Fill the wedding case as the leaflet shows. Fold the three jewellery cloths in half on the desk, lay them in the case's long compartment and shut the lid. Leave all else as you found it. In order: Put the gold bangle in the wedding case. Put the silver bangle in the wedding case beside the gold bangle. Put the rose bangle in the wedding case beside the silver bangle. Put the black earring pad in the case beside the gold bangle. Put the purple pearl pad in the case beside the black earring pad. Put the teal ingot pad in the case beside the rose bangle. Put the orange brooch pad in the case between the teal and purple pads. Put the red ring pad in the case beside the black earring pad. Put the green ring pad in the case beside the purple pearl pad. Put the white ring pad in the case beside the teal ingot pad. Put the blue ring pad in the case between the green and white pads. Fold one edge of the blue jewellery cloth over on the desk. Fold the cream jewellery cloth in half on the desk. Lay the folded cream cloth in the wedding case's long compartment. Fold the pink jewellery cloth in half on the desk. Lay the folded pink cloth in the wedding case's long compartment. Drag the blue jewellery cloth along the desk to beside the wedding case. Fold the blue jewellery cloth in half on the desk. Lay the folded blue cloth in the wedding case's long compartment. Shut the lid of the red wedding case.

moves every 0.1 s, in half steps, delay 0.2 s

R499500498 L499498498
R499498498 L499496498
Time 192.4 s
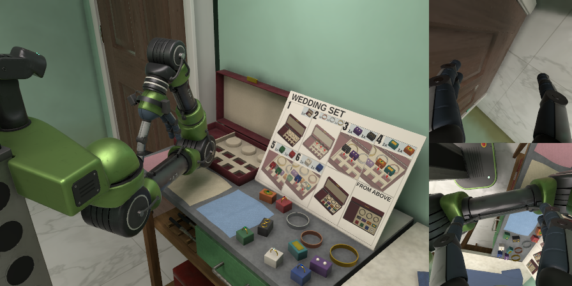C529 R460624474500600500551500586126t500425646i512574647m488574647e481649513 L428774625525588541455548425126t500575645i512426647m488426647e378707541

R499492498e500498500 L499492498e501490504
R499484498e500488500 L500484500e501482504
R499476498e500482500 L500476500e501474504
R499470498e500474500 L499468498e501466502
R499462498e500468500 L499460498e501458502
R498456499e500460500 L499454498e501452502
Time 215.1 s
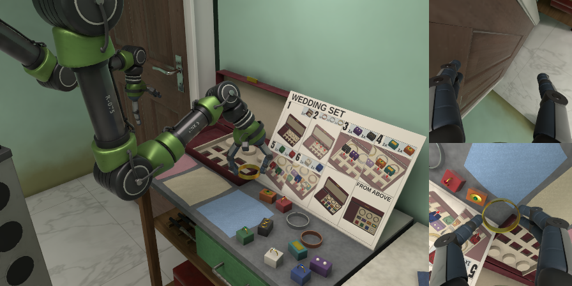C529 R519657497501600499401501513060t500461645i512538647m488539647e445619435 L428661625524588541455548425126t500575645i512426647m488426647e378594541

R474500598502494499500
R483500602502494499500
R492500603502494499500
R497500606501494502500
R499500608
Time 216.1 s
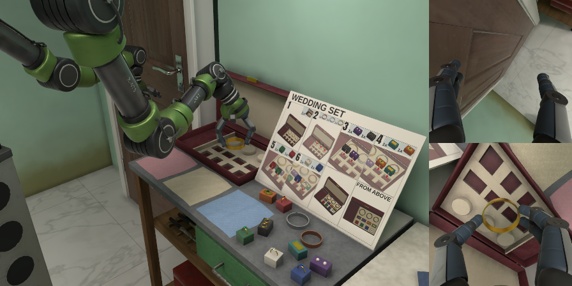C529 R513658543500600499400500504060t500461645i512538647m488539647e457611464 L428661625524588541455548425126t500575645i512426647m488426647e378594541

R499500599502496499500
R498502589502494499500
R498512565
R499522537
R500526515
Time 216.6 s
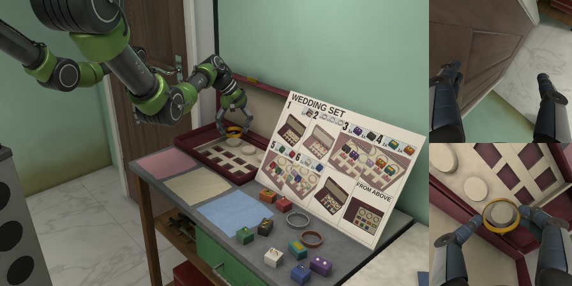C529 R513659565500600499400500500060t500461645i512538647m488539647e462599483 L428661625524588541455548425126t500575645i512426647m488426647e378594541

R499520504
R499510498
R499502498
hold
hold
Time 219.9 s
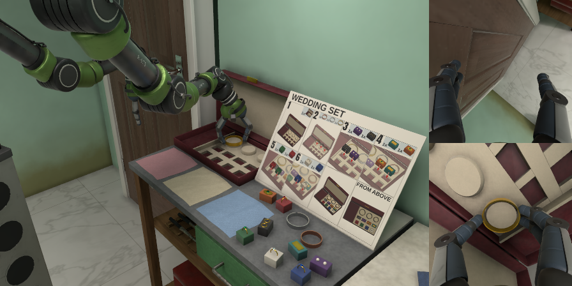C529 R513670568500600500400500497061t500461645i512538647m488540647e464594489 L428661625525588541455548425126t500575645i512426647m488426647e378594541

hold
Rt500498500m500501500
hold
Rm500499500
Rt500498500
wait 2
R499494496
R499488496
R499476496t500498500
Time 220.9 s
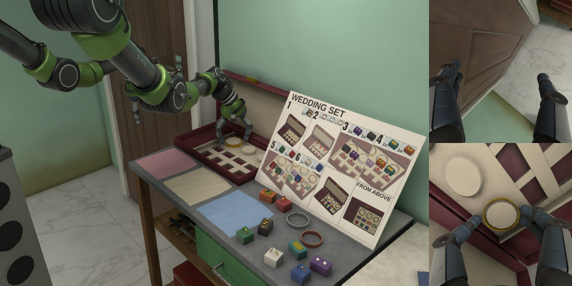C529 R513670568500600500400500497067t500458645i512541647m488542647e464594489 L428661625525588541455548425126t500575645i512426647m488426647e378594541

R497466497
R496454493t500500501
R495450487t500501500
R496452470
R498460451500502500500
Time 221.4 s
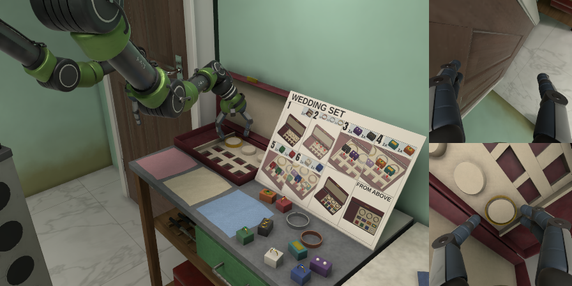C529 R513663568500600500400500497069t500456646i512542647m488542647e463596487 L428661625525588541455548425126t500575645i512426647m488426647e378594541

R499474424500504500500
R498486405500506500500
R499496393500506500500
R500498390500506500500
R500498390498506501500
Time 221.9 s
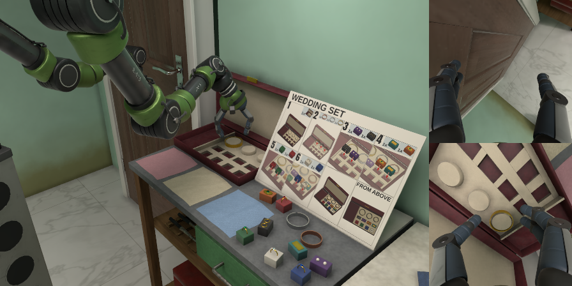C529 R512657556500600500400500499068t500457645i512542647m488542647e460605476 L428661625525588541455548425126t500575645i512426647m488426647e378594541

R500498390498506501500
R498498391498506501500
R500498390
R500496390500506500500
R500498390500506500500
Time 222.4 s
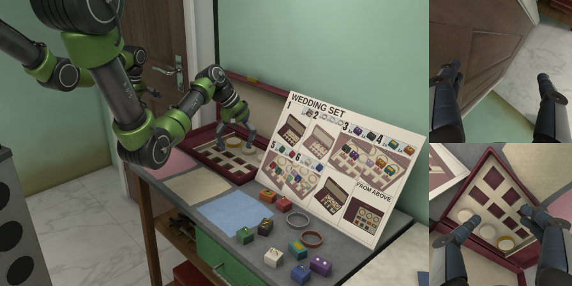C529 R512657530500600500400500504068t500457645i512542647m488542647e454614457 L428661625525588541455548425126t500575645i512426647m488426647e378594541

R505498393498506501500
R515498397498504501500
R531498403498504501500
R544500408
R556502413500504500500
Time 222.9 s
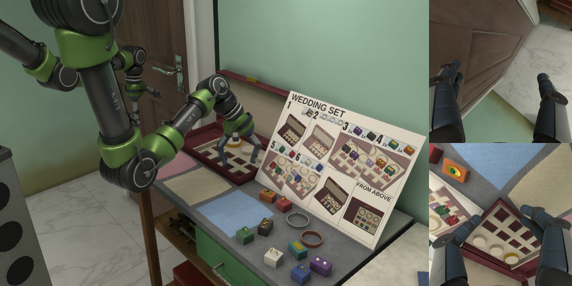C529 R514656506500600500400500508068t500457645i512542647m488542647e447619440 L428661625525588541455548425126t500575645i512426647m488426647e378594541

R565502415
R567502414499504498500
R569500414
R567500416
R567500416499502498500
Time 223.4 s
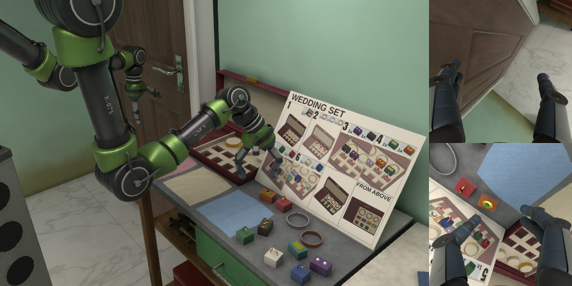C529 R526657489499600501401499510068t500457645i512542647m488542647e445619435 L428661625525588541455548425126t500575645i512426647m488426647e378594541

R567500416499504498500
R567502416
R564508421
R558516429500502500500
R544532445
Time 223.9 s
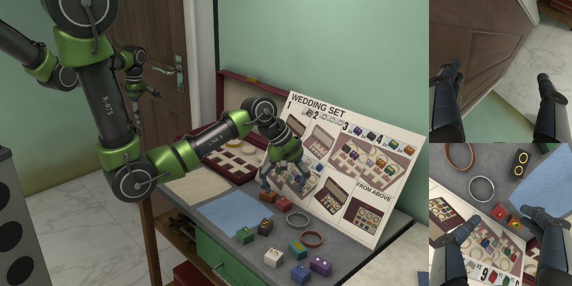C529 R543658469500600500401500513068t500457645i512542647m488542647e448619434 L428661625525588541455548425126t500575645i512426647m488426647e378594541

R528546464
R511556480
R504558491
R499552496
R498544499499502498500
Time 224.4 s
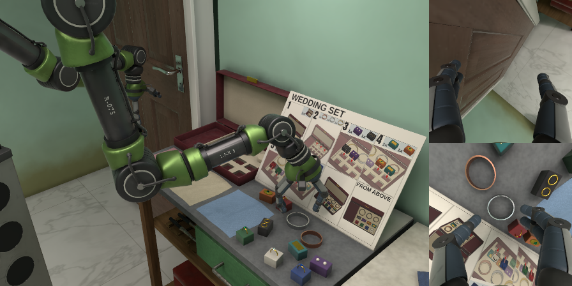C529 R551667459499600501401499513068t500457645i512542647m488542647e452619434 L428661625524588541455548425126t500575645i512426647m488426647e378594541

R498530501
R498520501
hold
hold
R498500499
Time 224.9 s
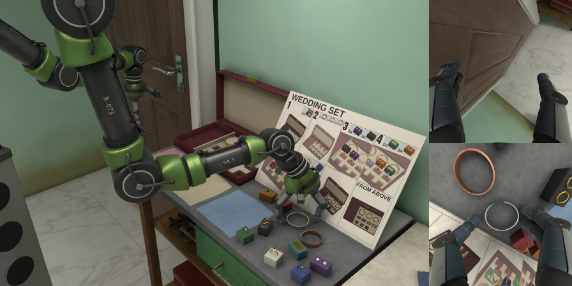C529 R551675459500600500401500514068t500457645i512542647m488542647e452619434 L428661625524588541455548425126t500575645i512426647m488426647e378594541

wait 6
Rt500505500i500495500m500495500
hold
Rt500505500i500495500m500495500
Rt500505500i500495500m500495500
Rt500505500i500495500m500495500
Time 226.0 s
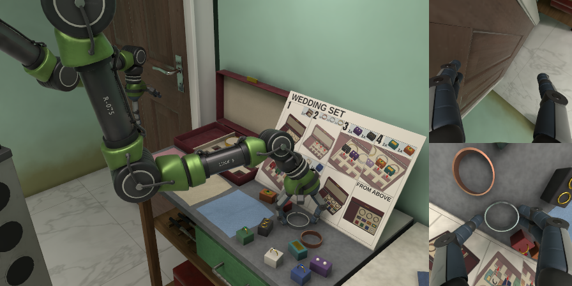C529 R551675459500600500401500514060t500461645i512538647m488539647e451619433 L428661625524588541455548425126t500575645i512426647m488426647e378594541

Rt500501500i500499500m500499500
Rt500504499i500497499m500497499
Rt500509499i500494499m500493499
Rt500512498i500491499m500491499
Rm500491499
Rt500511498i500490499m500490499
hold
Rt500511498
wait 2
R498494499
R496488499
R495478497
R493466498
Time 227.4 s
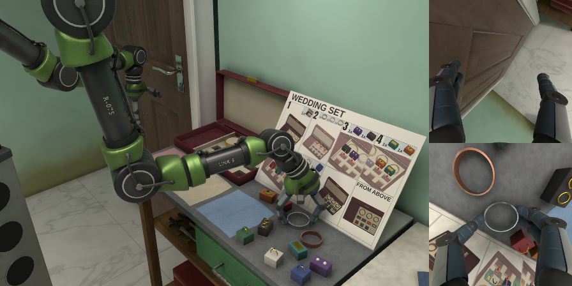C529 R551675459500600500401500514055t500464645i512535647m488536647e451619433 L428661625524588541455548425126t500575645i512426647m488426647e378594541

R493452496
R491442496
R486436502
R480438511
R469448531
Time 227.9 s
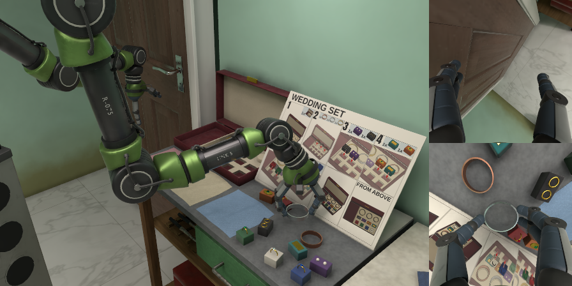C529 R550666459500600500401500514055t500464645i512535647m488536647e450619433 L428661625524588541455548425126t500575645i512426647m488426647e378594541

R457462550
R447478567
R440490580
R437496585
R436498587
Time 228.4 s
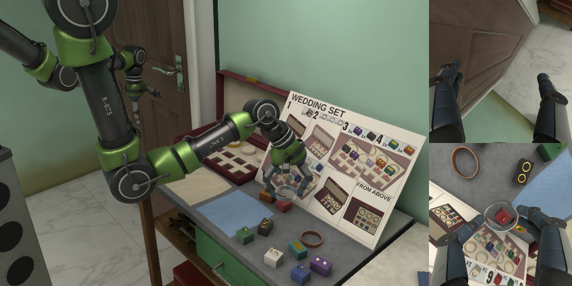C529 R542657468500600500401500514055t500464645i512535647m488536647e448619433 L428661625524588541455548425126t500575645i512426647m488426647e378594541

R436496587501502502500
R436496587
R436496587
R438498586
R442498587
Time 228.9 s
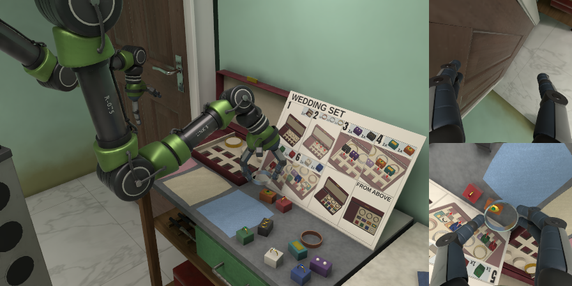C529 R529657486500600500401500515055t500464645i512535647m488536647e446619435 L428661625524588541455548425126t500575645i512426647m488426647e378594541

R447498588
R460498593502502499500
R473500596
R491500601
R502502603
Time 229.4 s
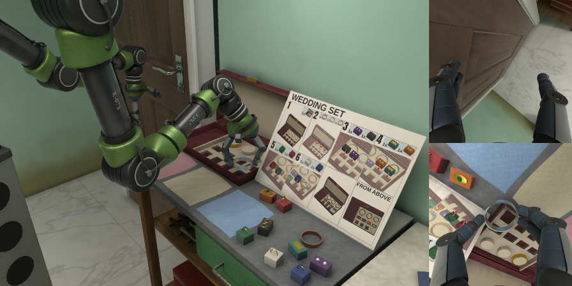C529 R516657508500600500401500516054t500464645i512535647m488536647e448618441 L428661625524588541455548425126t500575645i512426647m488426647e378594541

R507502606501502502500
R509502605
R513500604
R518502601
R528504592
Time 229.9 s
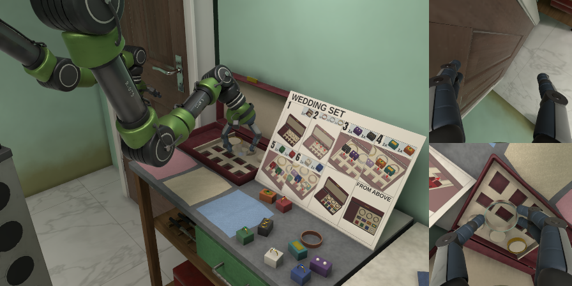C529 R517658532499600499401500517054t500464645i512535647m488536647e456613458 L428661625524588541455548425126t500575645i512426647m488426647e378594541

R537508577
R536516559
R529524540
R516530521
R508530506
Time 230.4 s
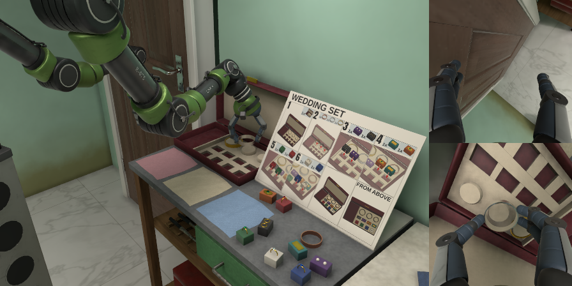C529 R524660550499600499401499517054t500464645i512535647m488536647e465603476 L428661625524588541455548425126t500575645i512426647m488426647e378594541

R502526499
R499518498
hold
hold
hold
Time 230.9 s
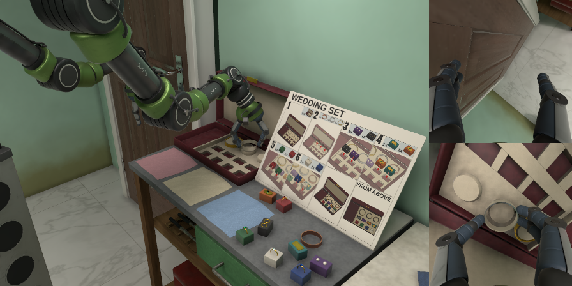C529 R526666552499600500401499517054t500464645i512535647m488536647e467600479 L428661625525588541455548425126t500575645i512426647m488426647e378594541

hold
R499498498
R499502498
R499508498
R499510498
R499512498
R498512499
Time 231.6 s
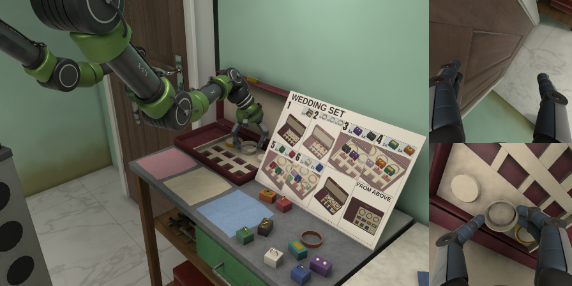C529 R526668552499600500401500517054t500464645i512535647m488536647e467600479 L428661625525588541455548425126t500575645i512426647m488426647e378594541

R498512499
R498510499
R499506498
hold
R499500498
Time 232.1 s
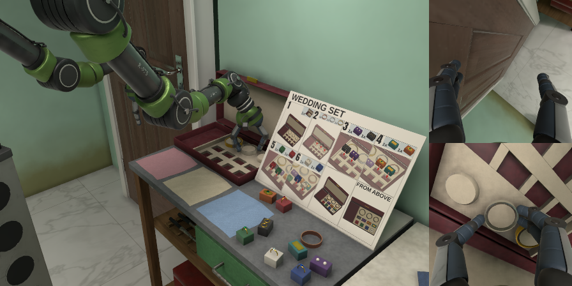C529 R525671552499600500401500517054t500464645i512535647m488536647e467600480 L428661625525588541455548425126t500575645i512426647m488426647e378594541

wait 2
Rt500509499i500492499m500491499
Rt500504500i500497500m500496500
Rt500499500i500501500m500501500
Rt500498500i500502500m500502500
Rt500497500i500503500m500503500
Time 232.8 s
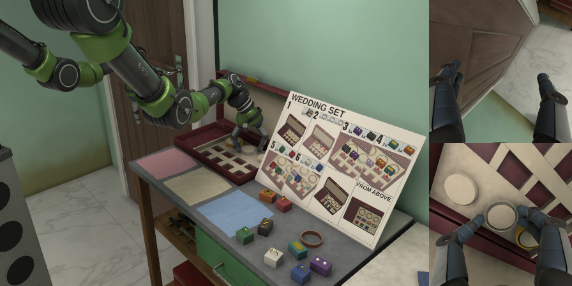C529 R525671552500600500401500517056t500464645i512536647m488537647e467600480 L428661625525588541455548425126t500575645i512426647m488426647e378594541

hold
Ri500502500
Rt500499500
Rt500499500
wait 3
R499494496
R499488496
R497476497
R497464497
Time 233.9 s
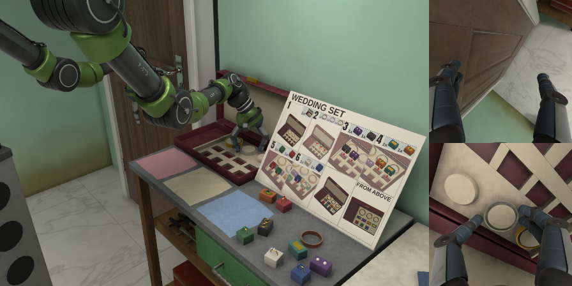C529 R525671552500600500401500517062t500460645i512539647m488540647e467600480 L428661625525588541455548425126t500575645i512426647m488426647e378594541

R495452495
R493446487
R489450472500502500500
R481458451
R475472426
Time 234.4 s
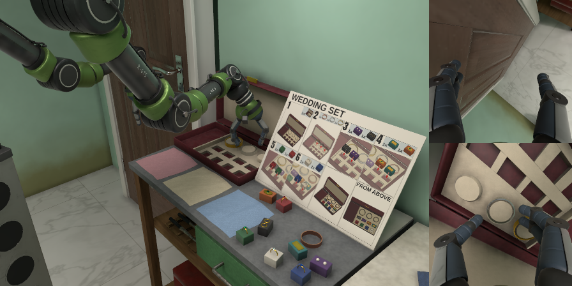C529 R525664552500600500401500517062t500460645i512539647m488540647e466602478 L428661625525588541455548425126t500575645i512426647m488426647e378594541

R468484407
R465492397
R462496394500502500500
R464496394
R470496394
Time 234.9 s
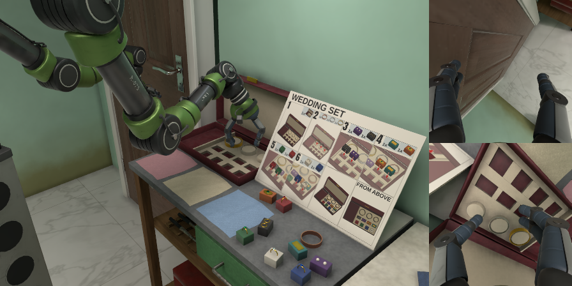C529 R519657536500600501402500518063t500460645i512539647m488540647e459611464 L428661625525588541455548425126t500575645i512426647m488426647e378594541

R485496396498502501500
R502496398498504501500
R524498401498506501500
R541498405498506501500
R551500404498506501500
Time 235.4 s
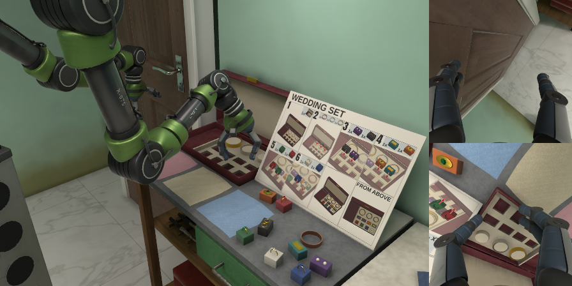C529 R515656513500600501402500519063t500460645i512539647m488540647e450618445 L428661625525588541455548425126t500575645i512426647m488426647e378594541

R556500405499506498500
R556498405499506498500
R555498403499508498500
R555498403
R556498405500506500500
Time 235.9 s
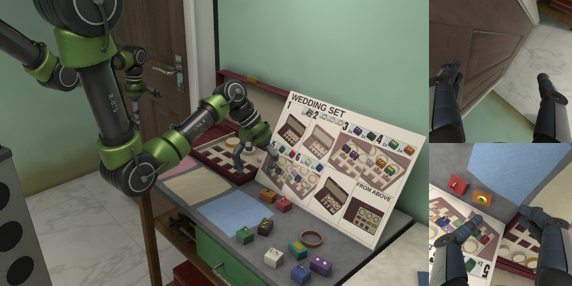C529 R526657492500600500403500524063t500460645i512539647m488540647e447619437 L428661625525588541455548425126t500575645i512426647m488426647e378594541

R554500405500506500500
R554498405498508499500
R555498403498508499500
R555498403
R556498405499506498500
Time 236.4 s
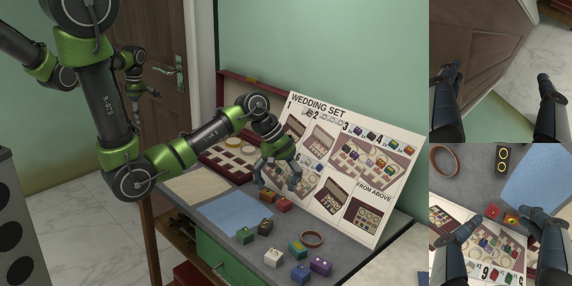C529 R538656471499600501404499529063t500460645i512539647m488540647e448619434 L428661625525588541455548425126t500575645i512426647m488426647e378594541

R554500405499506498500
R552506412499508498500
R545516420
R534532440500504500500
R522548459
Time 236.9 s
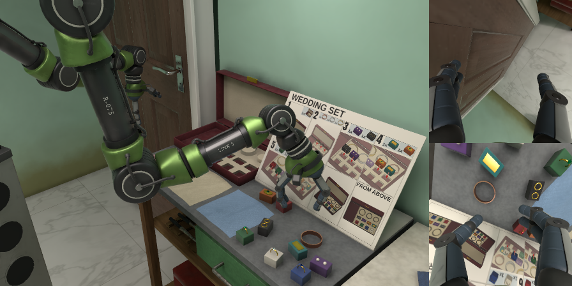C529 R551657450500600500406500534063t500460645i512539647m488540647e452619433 L428661625525588541455548425126t500575645i512426647m488426647e378594541

R509562479
R502564491
R498556499
R498546499
R498532499
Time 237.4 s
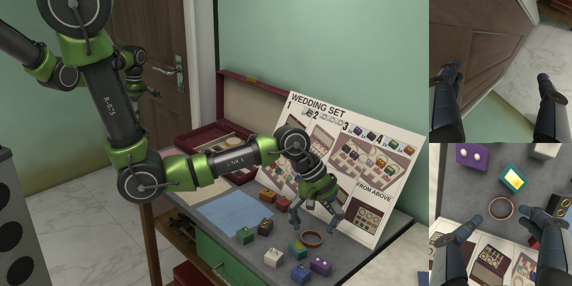C529 R556668441499600501406499535063t500460645i512539647m488540647e455618432 L428661625524588541455548425126t500575645i512426647m488426647e378594541

R498520499
R498508499499500498500
hold
R498500501
hold
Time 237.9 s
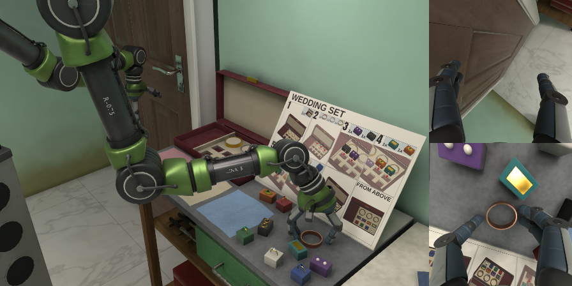C529 R556675441500600500406500535063t500460645i512539647m488540647e454618432 L428661625524588541455548425126t500575645i512426647m488426647e378594541

hold
Rt500504500i500496500m500496500
Rt500505500i500495500m500495500
Rt500505500i500495500m500495500
Rt500505500i500495500m500495500
Rt500505500i500495500m500494500
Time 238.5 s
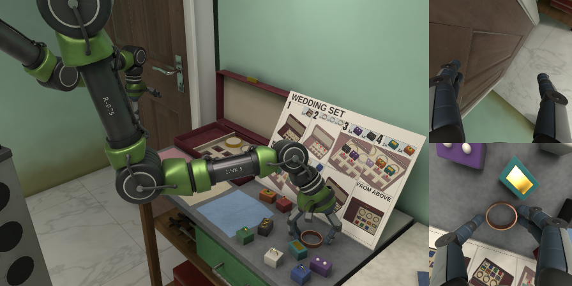C529 R556675441500600500406500535057t500463645i512537647m488537647e454618432 L428661625524588541455548425126t500575645i512426647m488426647e378594541

Rt500505500i500494500
Rt500503499i500498499m500498499
Rt500507498i500495498m500495498
Rt500511497i500492498m500492498
Ri500491498m500491498
Rt500511498
Ri500490498
hold
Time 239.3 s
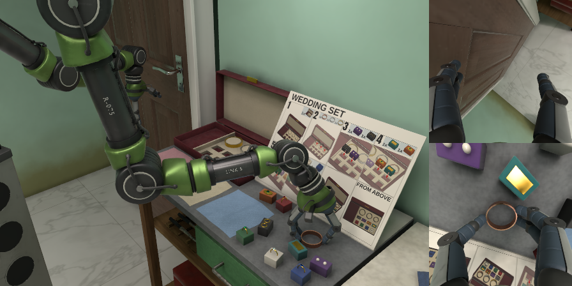C529 R556675441500600500406500535048t500468645i512533646m488533646e454618432 L428661625524588541455548425126t500575645i512426647m488426647e378594541

hold
R498494499
R498488499
R498480499
R498470499
R498458499
R498448501
R495442503
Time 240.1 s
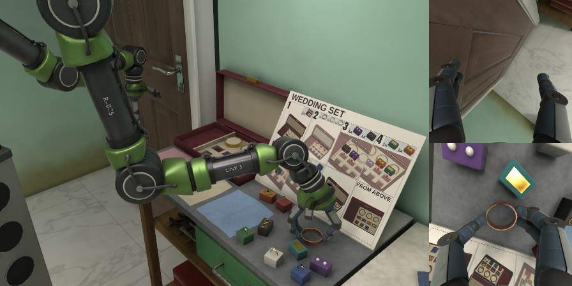C529 R556672441500600500406500535048t500468645i512533646m488533646e454618432 L428661625524588541455548425126t500575645i512426647m488426647e378594541

R490440509
R481444523
R469454539500498500500
R454472560500496500500
R441486575500494500500
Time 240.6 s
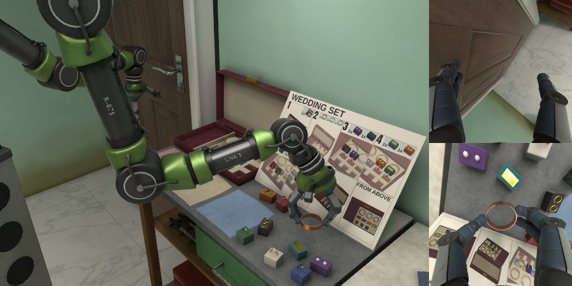C529 R555661443500600500406500535048t500468645i512533646m488533646e454618432 L428661625524588541455548425126t500575645i512426647m488426647e378594541

R433496586500494500500
R432498588499492498500
R432498590
R432500590500494500500
R432500590502494499500
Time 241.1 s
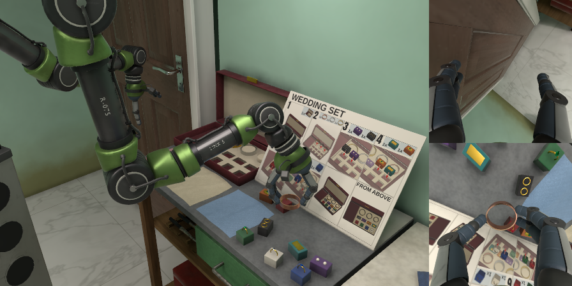C529 R543657459501600499405501531048t500468645i512533646m488533646e447619433 L428661625524588541455548425126t500575645i512426647m488426647e378594541

R432500588502492499500
R432500588502492499500
R432498588500492500500
R432500590500494500500
R434500589500494500500
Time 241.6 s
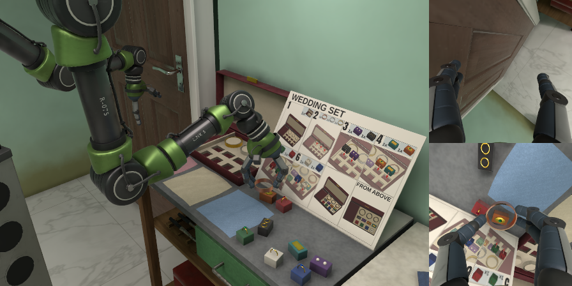C529 R528657479502600499404503526048t500468645i512533646m488533646e443619432 L428661625524588541455548425126t500575645i512426647m488426647e378594541

R434500589500494500500
R436498589500492500500
R448500588502492499500
R467502589502492499500
R496506590502492499500
